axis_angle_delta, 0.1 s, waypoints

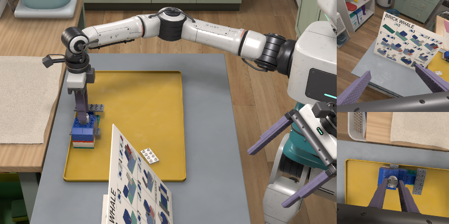R 358 -708 109, -1 0 -100, -88 -47 0, 31. L 541 -53 323, 38 -53 -76, -51 -81 30, 128. Base. Camera 1401 172 1185, -68 -38 -62, -49 87 1

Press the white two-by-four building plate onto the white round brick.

right position: 0.0 0.3 0.5; rotation: -0.28 0.07 -0.96 0.7
left position: 0.0 0.0 -0.1
base: 0.0 0.0 0.0
